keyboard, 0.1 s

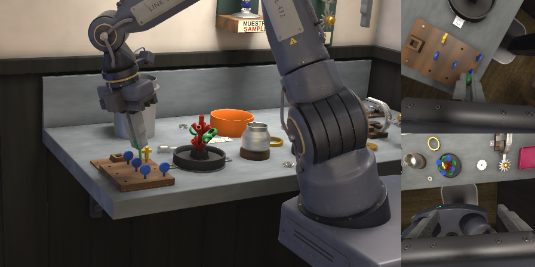R 414 171 1458, 0 100 0, 89 0 46, 110. L -99 408 1253, 27 96 5, 77 -18 -61, 8. Base. Camera 499, 2 29 96, 100 -6 0

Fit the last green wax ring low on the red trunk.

L> d5 r1 w6 k1 q4 l1 x8
